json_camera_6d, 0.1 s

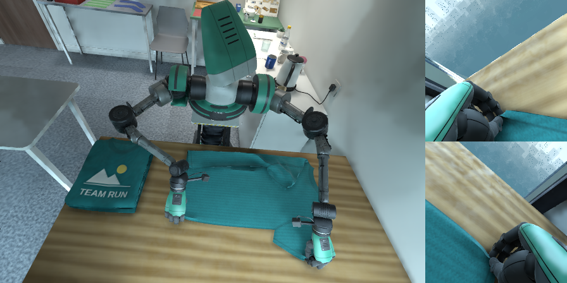R -132 304 797, -10 64 76, -2 76 -65, 0, tips 17 47 119, 21 59 125, 4 57 123, -12 57 122, -27 59 110. L 370 446 745, -9 65 76, -16 -76 63, 0, tips 16 -47 119, 21 -58 124, 4 -57 123, -13 -56 122, -28 -58 109. Base. Camera 829, 10 -64 -76
{"right": {"position": [-0.132, 0.304, 0.797], "rotation": [0.994, 0.084, 0.067, -0.021, 0.763, -0.646], "gripper": 0.000, "thumb": [0.017, 0.047, 0.119], "index": [0.021, 0.059, 0.125], "middle": [0.004, 0.057, 0.123], "ring": [-0.012, 0.057, 0.122], "little": [-0.027, 0.059, 0.110]}, "left": {"position": [0.370, 0.446, 0.745], "rotation": [-0.984, 0.063, -0.169, -0.158, -0.759, 0.632], "gripper": 0.000, "thumb": [0.016, -0.047, 0.119], "index": [0.021, -0.058, 0.124], "middle": [0.004, -0.057, 0.123], "ring": [-0.013, -0.056, 0.122], "little": [-0.028, -0.058, 0.109]}, "base": [0.000, 0.000, 0.000]}

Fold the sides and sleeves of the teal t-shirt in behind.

{"right": {"position": [-0.133, 0.304, 0.802], "rotation": [0.994, 0.086, 0.069, -0.022, 0.769, -0.639], "gripper": 0.000, "thumb": [0.019, 0.061, 0.112], "index": [0.020, 0.044, 0.119], "middle": [0.004, 0.052, 0.122], "ring": [-0.012, 0.055, 0.122], "little": [-0.027, 0.058, 0.110]}, "left": {"position": [0.369, 0.446, 0.751], "rotation": [-0.984, 0.064, -0.166, -0.155, -0.764, 0.626], "gripper": 0.000, "thumb": [0.018, -0.062, 0.112], "index": [0.020, -0.044, 0.119], "middle": [0.004, -0.053, 0.122], "ring": [-0.013, -0.055, 0.122], "little": [-0.028, -0.057, 0.109]}, "base": [0.000, 0.000, 0.000]}
